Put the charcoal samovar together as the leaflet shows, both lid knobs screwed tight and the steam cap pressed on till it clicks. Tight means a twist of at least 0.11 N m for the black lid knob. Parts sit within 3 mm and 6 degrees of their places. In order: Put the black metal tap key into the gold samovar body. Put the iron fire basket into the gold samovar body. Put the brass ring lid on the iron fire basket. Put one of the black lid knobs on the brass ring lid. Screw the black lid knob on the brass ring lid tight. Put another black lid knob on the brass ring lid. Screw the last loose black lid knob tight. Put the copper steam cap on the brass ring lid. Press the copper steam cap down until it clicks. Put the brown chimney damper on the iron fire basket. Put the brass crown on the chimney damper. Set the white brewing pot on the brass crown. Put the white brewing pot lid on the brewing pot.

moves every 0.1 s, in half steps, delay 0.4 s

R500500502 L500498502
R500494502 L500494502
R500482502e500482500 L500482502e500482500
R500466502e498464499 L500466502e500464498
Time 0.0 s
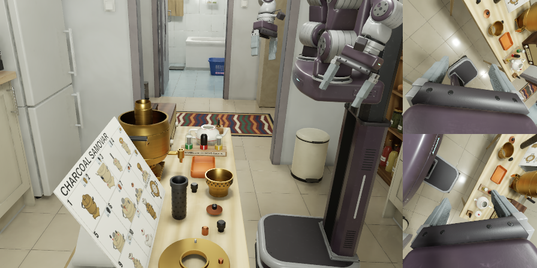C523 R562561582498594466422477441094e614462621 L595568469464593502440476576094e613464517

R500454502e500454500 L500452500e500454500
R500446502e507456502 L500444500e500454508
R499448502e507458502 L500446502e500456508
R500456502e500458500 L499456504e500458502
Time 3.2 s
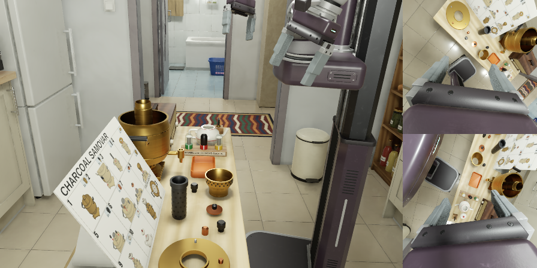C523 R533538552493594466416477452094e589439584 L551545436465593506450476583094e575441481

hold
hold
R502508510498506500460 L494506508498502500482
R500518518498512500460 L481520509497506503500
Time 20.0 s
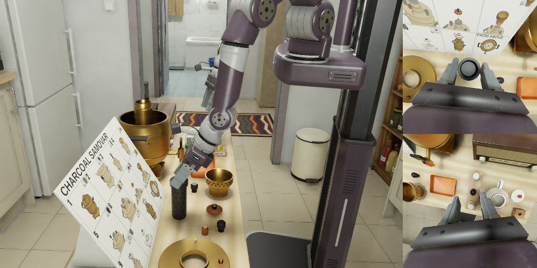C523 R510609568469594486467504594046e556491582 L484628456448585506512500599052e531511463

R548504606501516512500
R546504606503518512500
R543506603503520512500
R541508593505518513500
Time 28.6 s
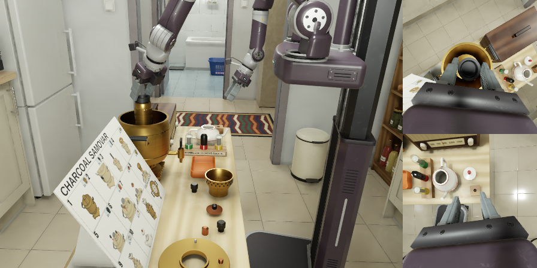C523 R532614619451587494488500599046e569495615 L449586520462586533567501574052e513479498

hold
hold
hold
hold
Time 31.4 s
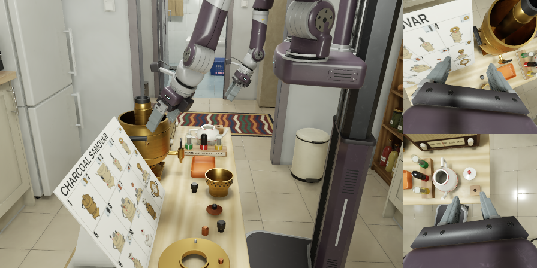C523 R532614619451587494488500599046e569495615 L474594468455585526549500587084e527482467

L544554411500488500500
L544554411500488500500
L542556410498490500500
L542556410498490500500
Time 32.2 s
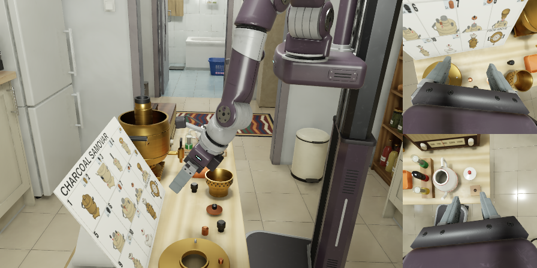C523 R532614618451587494488500599046e569495615 L492619430450584520536500593084e537505440

L525556432498490500500
L513550452498492500500
L502538475498492500500
L496524491
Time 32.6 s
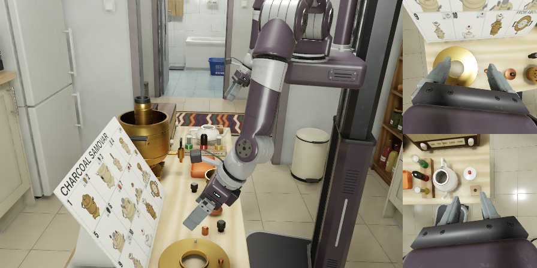C523 R532614618450587494488500599046e569495615 L501633410448584516527499596084e544520430

L495514497
L496508501
L498502500
hold
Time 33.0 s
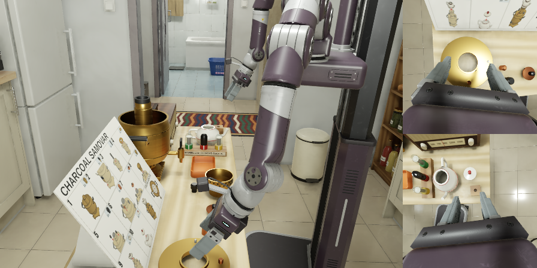C523 R532614618450587494488500599046e569495615 L501640405447584513523499597084e546530428

hold
hold
hold
hold
L501498504
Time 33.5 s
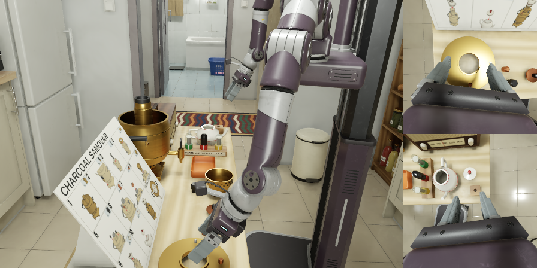C523 R532614618451587494488500599046e569495615 L501641405447584513523500597084e546531428

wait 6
L497504503
L489514505
L483528506
L479538507500500498500
L485536506
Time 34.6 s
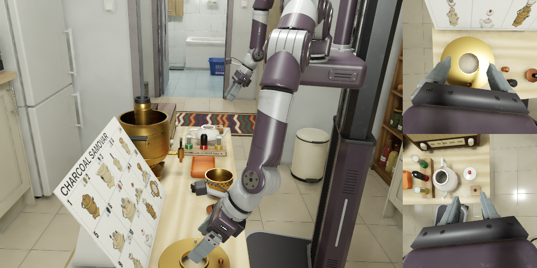C523 R532614618451587494488500599046e569495615 L501641405447584513523500597084e546532429

L493530504
L498520500
L500514502
hold
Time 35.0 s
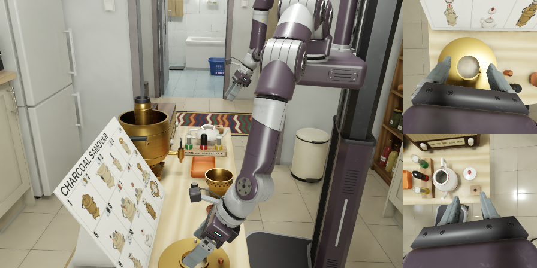C523 R532614618451587494488500599046e569495615 L497648407448584513524499597084e543540430

L502500501
hold
L502500501500500500460
L502500501500500500460
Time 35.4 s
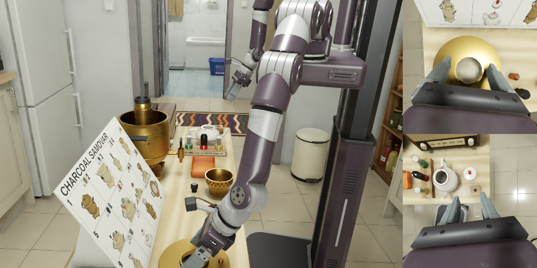C523 R532614618451587494488500599046e569495615 L496653407448584513524500597084e543544431

L502500501500500500460
L500498502500500500490
L500498502500500500490
L500498502500500500490
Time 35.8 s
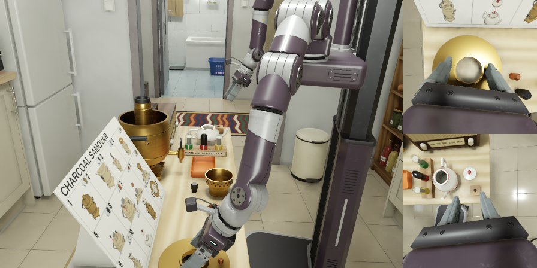C523 R532614618451587494488500599046e569495615 L496653407448584513524500597070e543544431

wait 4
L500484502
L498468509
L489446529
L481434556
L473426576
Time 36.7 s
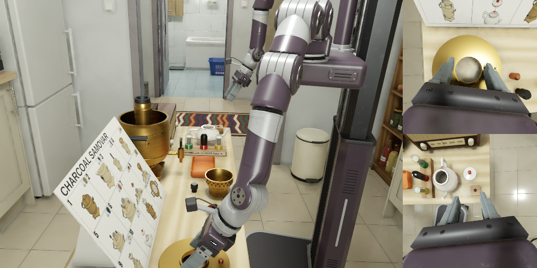C523 R532614618451587494488500599046e569495615 L496652407448584513523500597070e543543431

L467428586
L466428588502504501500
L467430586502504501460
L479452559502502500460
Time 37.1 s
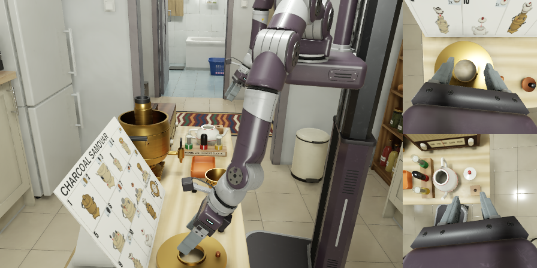C523 R532614618451587494488500599046e569495615 L492640416448584512523501597070e539527435

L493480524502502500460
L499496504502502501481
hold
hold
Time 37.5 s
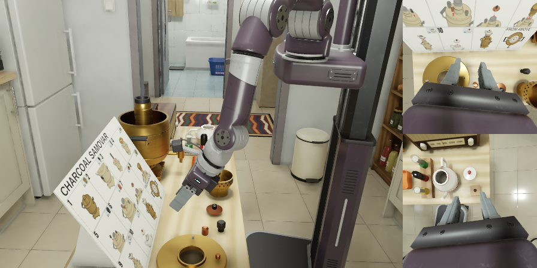C523 R532614619451587494488500599046e569495615 L486626432448584513524500597020e533512444

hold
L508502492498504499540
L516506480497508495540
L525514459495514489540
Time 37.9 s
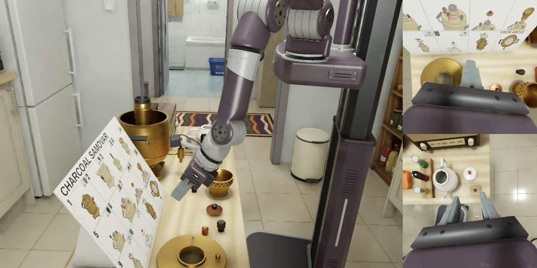C523 R532614618451587494488500599046e569495615 L486626432448584514525500597000e533512444

L535522440492520483540
L544526428491524480529
L545526423489524480500
L544528428489526480500
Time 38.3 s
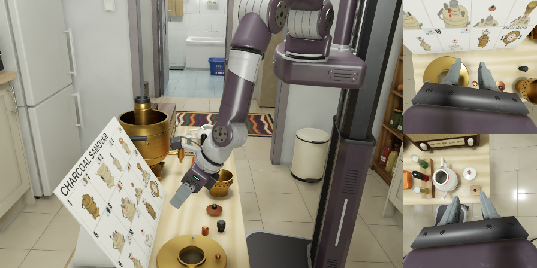C523 R532614619451587494488500599046e569495615 L489628428452586515531500595055e534513440

L536530438489524480500
L522532462489520482500
L506530484493514487500
L498524500496510491500
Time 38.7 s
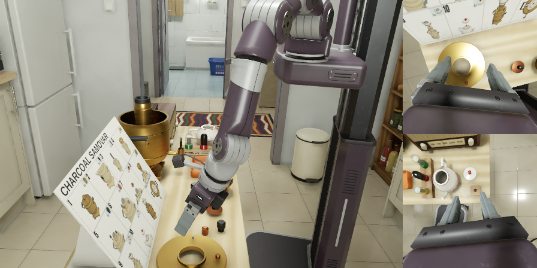C523 R532614618451587494488500599046e569495615 L497634412467593516548501588084e535519431

L495516505497506495500
L497510505497504497500
L499504502
L500500502
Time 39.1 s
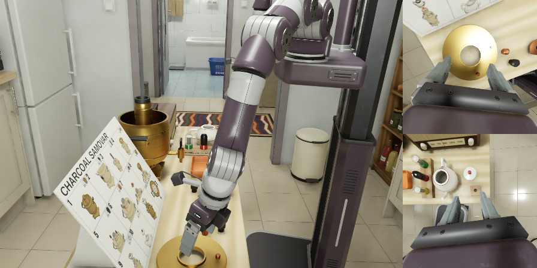C523 R532614618451587494488500599046e569495615 L500641407479597515558500582084e533526430

hold
hold
hold
hold
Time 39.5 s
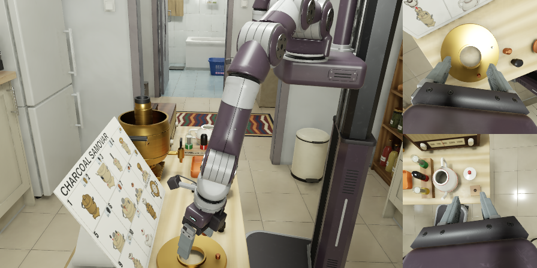C523 R532614618451587494488500599046e569495615 L499643408481597515559500581084e532528431

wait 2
L497504505
L492514508
L485526516
L480534519498498500500
L485536514
L492530508
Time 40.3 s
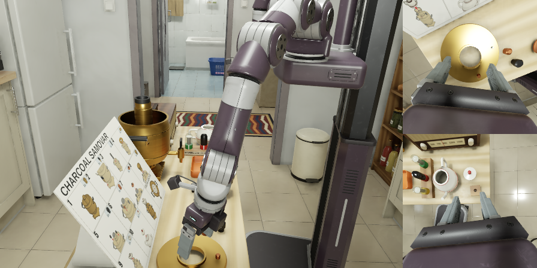C523 R532614618451587494488500599046e569495615 L499644408481597515559500581084e532530431

L499520504
L500512500
L502506500
hold
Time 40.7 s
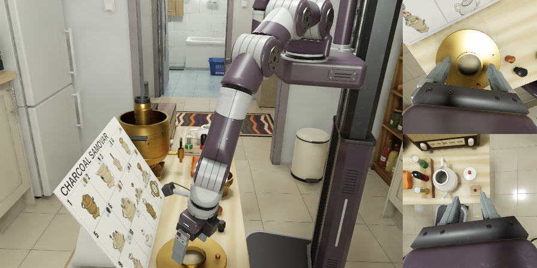C523 R532614618451587494488500599046e569495615 L495651411481597514558500581084e530538434

L502500501500500500460
L502500501500500500460
L502500501500500500460
L500500502500500500490
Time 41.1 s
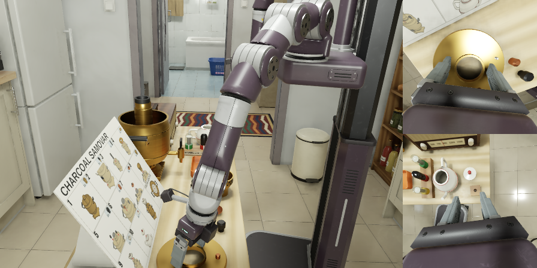C523 R532614618451587494488500599046e569495615 L495654411480597514558500581084e530540435

L500500502500500500490
L500500502500500500490
hold
hold
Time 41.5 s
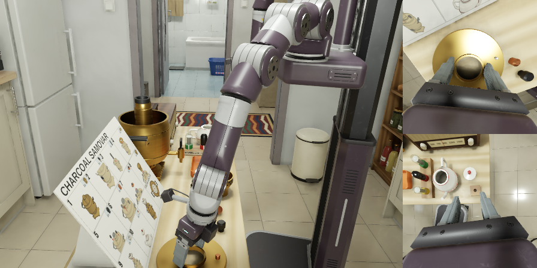C523 R532614618451587494488500599046e569495615 L495654411481597514558500581070e530540435

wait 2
L502490501
L502482501
L500476500
L501476504
L500476502
L502482501
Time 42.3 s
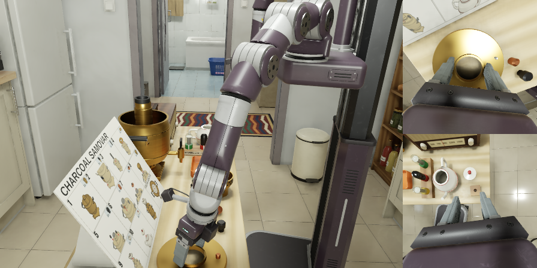C523 R532614618451587494488500599046e569495615 L495652411481597514558500581070e530538434

hold
L502492500
hold
hold
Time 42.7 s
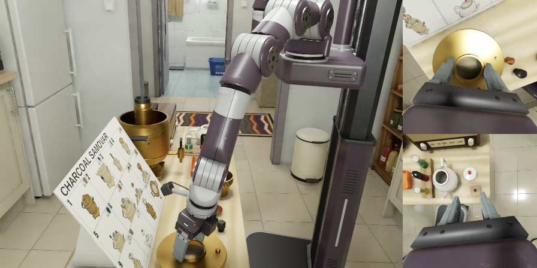C523 R532614618451587494488500599046e569495615 L495649411481597514558500581070e530534434

hold
L500482502
L499466506
L492450529
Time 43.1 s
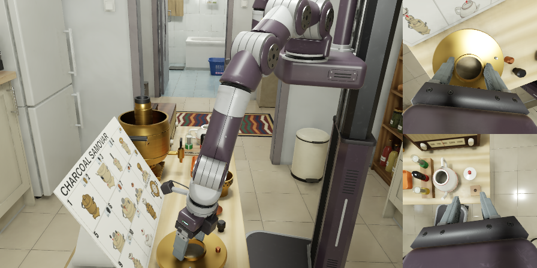C523 R532614618451587494488500599046e569495615 L495648411481597514558500581070e530533434

L484440555500502500500
L474432572
L470430581502502500500
L469430586
L471430585
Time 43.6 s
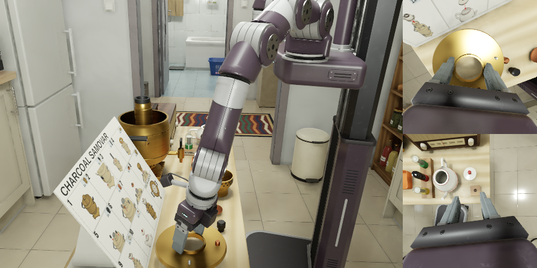C523 R532614618451587494488500599046e569495615 L494641415480597513558501581070e527522436

L471430583502502500500
L471430583
L471430585
L469430584500502502500
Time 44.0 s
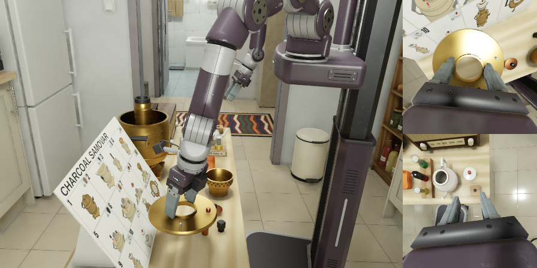C523 R532614618451587494488500599046e569495615 L487627431481597513559501581070e520506446

L469428584
L471428585502502500500
L471430583
L471430583502502500500
